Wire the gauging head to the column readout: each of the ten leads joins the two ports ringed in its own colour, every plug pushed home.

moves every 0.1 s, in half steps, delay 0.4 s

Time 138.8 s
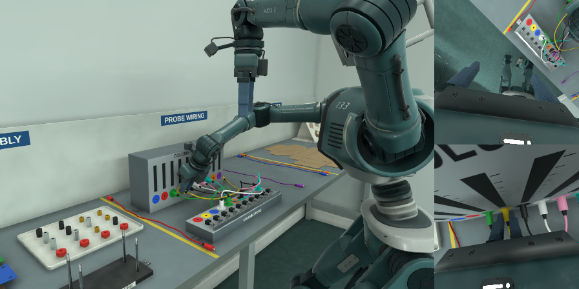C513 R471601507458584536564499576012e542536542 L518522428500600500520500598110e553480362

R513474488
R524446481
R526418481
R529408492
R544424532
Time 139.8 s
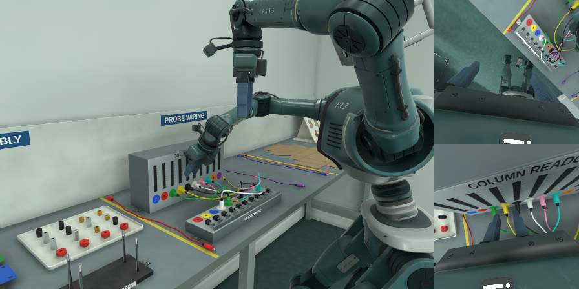C513 R480581508456582537564500577027e546524553 L518522427500600500520500598110e553480362

R584480602502500501500
R584482602502498501500
R580488605502498501500
R568502606503498503500
R536540596503498503500
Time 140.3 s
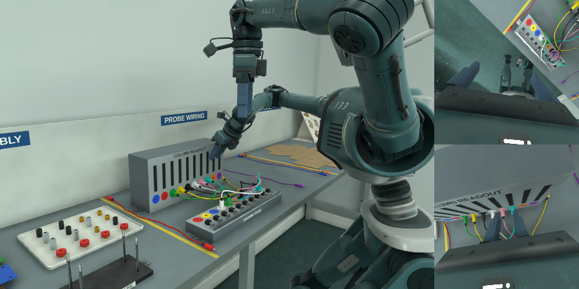C513 R502574534453580537563500578027e568520579 L518522428500600500520500598110e553480362

R501580581503498503500
R471604562503498503500
R459606548503498503500
R461590533503498503500
R471566522e475516492
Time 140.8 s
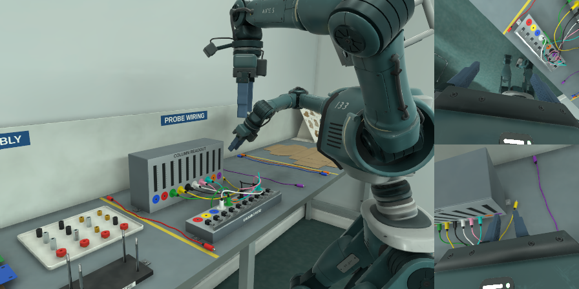C513 R517577560450578538561500579027e596526594 L518522428500600500520500598110e553480362

R482536511e482504495
hold
hold
hold
hold
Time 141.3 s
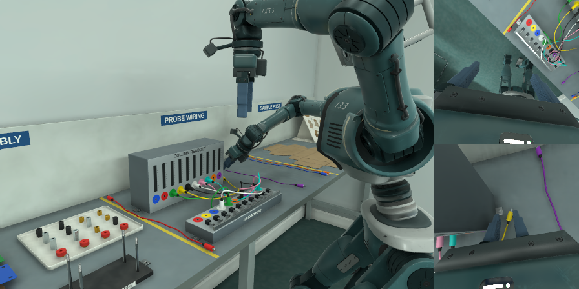C513 R509600570448576539560500580027e592532593 L518522428500600500520500598110e553480362

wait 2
R502522501
R502544501
R503554503500502500500
R503546503
R502528501
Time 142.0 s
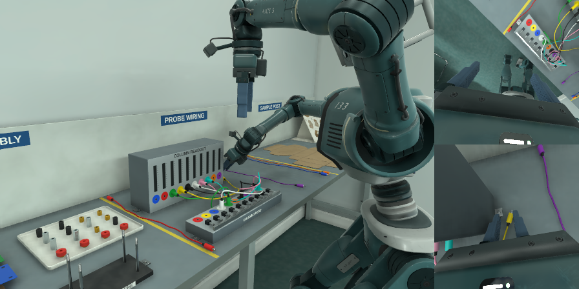C513 R508600570448576539560500580027e592532592 L518522428500600500520500598110e553480362

hold
R500502500
R500500500500500500473
R500500500
hold
